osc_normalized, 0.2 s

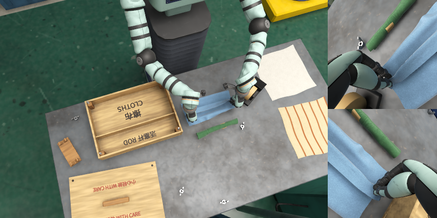R 545 -114 892, -42 0 -91, 91 0 -42, 0, tips 12 35 105, 18 40 105, 3 42 106. L 544 121 893, -42 0 -91, -91 0 42, 0, tips 13 -32 106, 19 -44 106, 3 -43 106. Base. Camera 849 -361 2091, -29 10 -95, 31 95 1

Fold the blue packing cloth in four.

[0.014, -0.002, -0.017, -0.002, 0.006, 0.003, 1.00, 0.000, 0.000, 0.000, 0.000, 0.000, 0.000, 0.000, 0.000, 0.000, 0.014, -0.003, -0.015, 0.004, 0.011, -0.004, 1.00, 0.000, 0.000, 0.000, 0.000, 0.000, 0.000, 0.000, 0.000, 0.000, 0.000, 0.000, 0.000]
